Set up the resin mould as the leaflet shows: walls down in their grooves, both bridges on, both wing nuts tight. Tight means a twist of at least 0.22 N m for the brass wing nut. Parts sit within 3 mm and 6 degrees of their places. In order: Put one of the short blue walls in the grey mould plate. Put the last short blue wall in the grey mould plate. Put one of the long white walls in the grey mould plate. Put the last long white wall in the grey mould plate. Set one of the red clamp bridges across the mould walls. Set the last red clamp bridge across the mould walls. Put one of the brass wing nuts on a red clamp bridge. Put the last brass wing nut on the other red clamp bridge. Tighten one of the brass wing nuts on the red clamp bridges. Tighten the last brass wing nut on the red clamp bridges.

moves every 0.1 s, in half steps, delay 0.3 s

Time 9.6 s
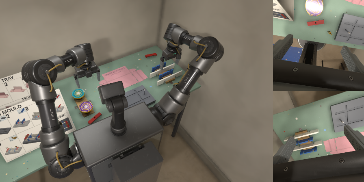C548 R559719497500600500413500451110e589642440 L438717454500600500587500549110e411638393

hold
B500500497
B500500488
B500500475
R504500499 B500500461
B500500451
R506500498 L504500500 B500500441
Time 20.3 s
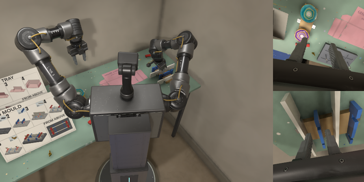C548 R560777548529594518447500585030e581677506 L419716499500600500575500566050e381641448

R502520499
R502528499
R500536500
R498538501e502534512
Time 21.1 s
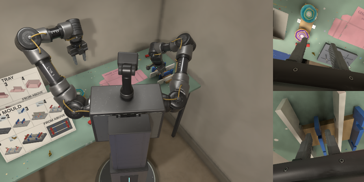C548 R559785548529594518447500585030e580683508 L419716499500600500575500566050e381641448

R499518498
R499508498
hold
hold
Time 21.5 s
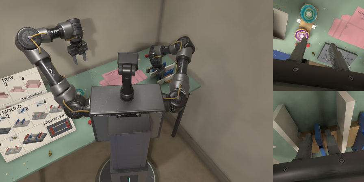C548 R560792548529594518447500585030e581689510 L419716499500600500575500566050e381641448

hold
R500500500500500500470
hold
hold
hold
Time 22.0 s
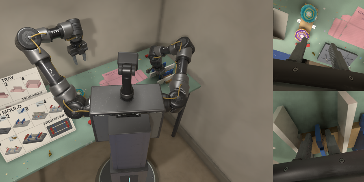C548 R560792548529594518447500585030e581690510 L419716499500600500575500566050e381641448

hold
hold
R500484500
R500458500
R495430498500502500500
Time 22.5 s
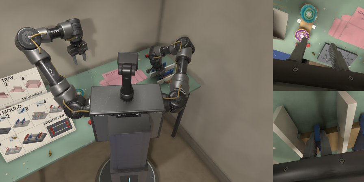C548 R560792548529594518447500585009e581690510 L419716499500600500575500566050e381641448

R488414492
R467414476500516500500
R438424455500540500500e436436488
R412438437499558498500e395430489
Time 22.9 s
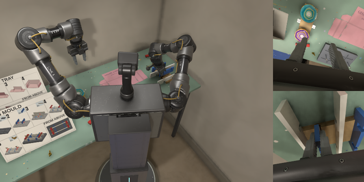C548 R559783547529594518447500585009e582685509 L419716499500600500575500566050e381641448

R395450427499564498500e384438487
R388460419499566498500e387452483
R386470415500568500500e398470485
R388482414498568501500e404480485
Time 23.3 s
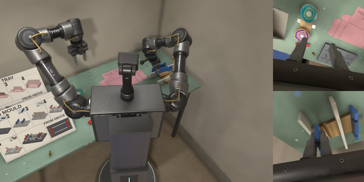C548 R547769538533594510472500596009e571673506 L419716499500600499575501566050e381641448

R388494414498566501500e417498491
R386504415498566501500e425510494 L500500500
R383510412500566500500e431514494
R384516409500566500500e438526500
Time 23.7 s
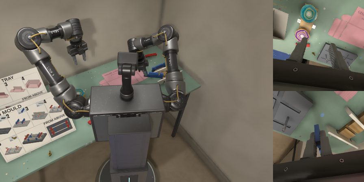C548 R524763522534594494518500598009e551666503 L419716499500600500575500566050e381641448

R387524411498566501500e448544509
R392534415498564501500
R403544426498562501500
R424552441501548502500
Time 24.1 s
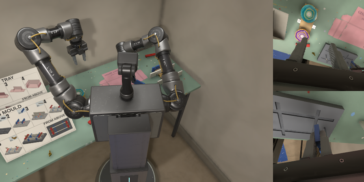C548 R502765504529594481558499581009e537668502 L418716499500600500575500566050e381641448

R452558463501528502500
R475558480
R491552493498504501500
R499536498
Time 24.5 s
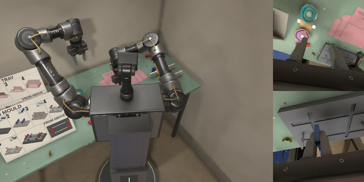C548 R485774491519594472584499555009e529680505 L418716499500600500575500566050e381641448

R500518500
hold
hold
hold
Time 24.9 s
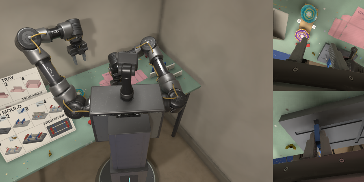C548 R483783489518594470585500552009e526689507 L419716499500600500575500566050e381641448

R500502500
R500504500
R500508500
R500510500
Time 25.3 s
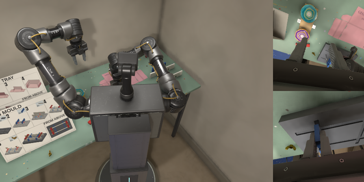C548 R482783489518594471585500552009e526689507 L419716499500600500575500566050e381641448

R502512499
R501514497
R499514498
R500514500
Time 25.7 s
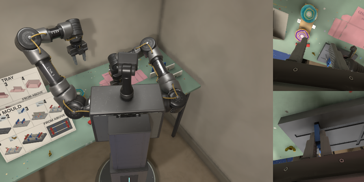C548 R482785489518594470585500552009e526690507 L419716499500600500575500566050e381641448

hold
R500504500
hold
hold
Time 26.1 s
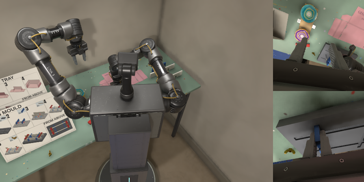C548 R483788489518594470585500552009e525692508 L419716499500600500575500566050e381641448

R500500500500500500521
hold
hold
hold
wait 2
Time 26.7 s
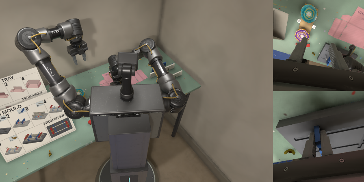C548 R483788489518594470585500552019e525693508 L419716499500600500575500566050e381641448

R499488503
R494466511
R493446520500498500500
R498436529500494500500
R519438544500482500500
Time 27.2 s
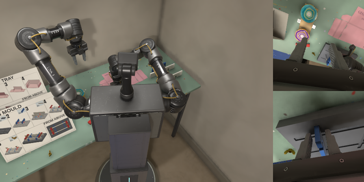C548 R482787489518594470585500552030e525692508 L419716499500600500575500566050e381641448

R543440567500464500500
R570450587500448500500
R585464598500442500500e509440477
R595478603500438500500
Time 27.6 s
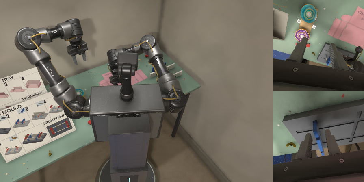C548 R483776495519594471582500557030e526683505 L418716499500600500575500566050e381641448

R596486605502438499500e521470492
R597494602502438499500e530490506
R598500606502438499500e539500513
R596506605500438500500e546508519
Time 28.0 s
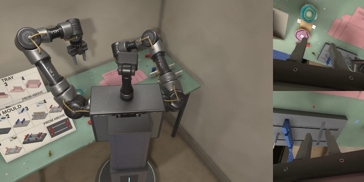C548 R498768514528594481556500583030e528672501 L419716499500600500575500566050e381641448

R596514607500436500500e554520524
R591524604502436499500e563534530
R591532604502438499500e570542531
R586538602502440499500e572550530
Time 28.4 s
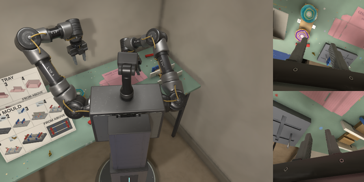C548 R517768535534594494516500599030e536671503 L419716499500600500575500566050e381641448

R583542599500440500500e571554529
R567548581500448500500e565558524
R551550560502460499500e550554519
R529554536502476499500e535554514
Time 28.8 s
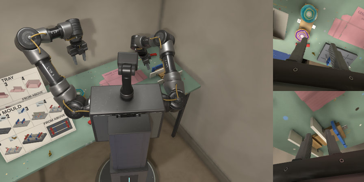C548 R535773556533594509474500597030e549678509 L419716499500600500575500566050e381641448

R514554520e520552512
R505550509
R501544504
R500532500
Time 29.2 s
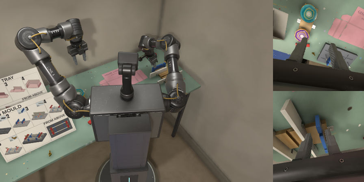C548 R546782568529594517448501585030e558689513 L419716499500600500575500566050e381641448

hold
hold
hold
R500500500501500502470
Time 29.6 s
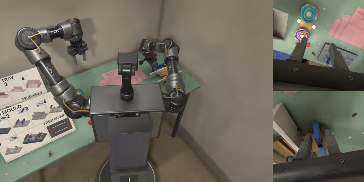C548 R547791569530594518447501585030e558696514 L419716499500600500575500566050e381641448

R500500500
hold
hold
R499496498
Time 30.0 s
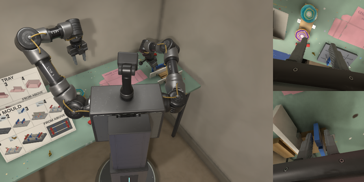C548 R547792569529594518447500585019e559697515 L419716499500600500575500566050e381641448

R499472498
R499446498
R495422493
R486414480499506498500
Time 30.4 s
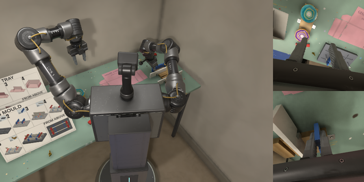C548 R547791569529594518447500585009e559696514 L419716499500600500575500566050e381641448

R467416453499530498500
R450428425500558500500e452444482
R434444401500574500500e435438476
R428452390499580498500e430434467
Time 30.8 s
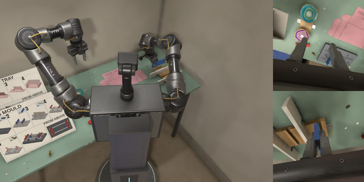C548 R545776567529594517450500587009e560687512 L419716499500600500575500566050e381641448

R427464382497580499500e439446470
R429472377498580501500e455454472
R431484374498580501500e475466480
R433494374498580501500e490476485
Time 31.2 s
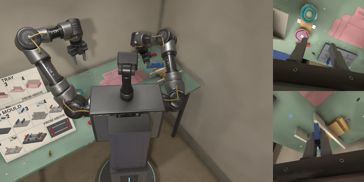C548 R532765548534594502497499600009e550675508 L418716499500600499575500566050e381641448

R431504370498582501500e506494498
R436514377498580501500e521516511
R448540402498574501500
R464568433498562501500
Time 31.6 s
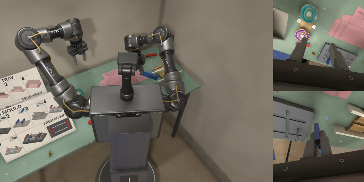C548 R518762523530594484549499587009e544667503 L419716499500600500575500566050e381641448

R479580463496540501500
R489574483
R496558495500504500500
R497544497
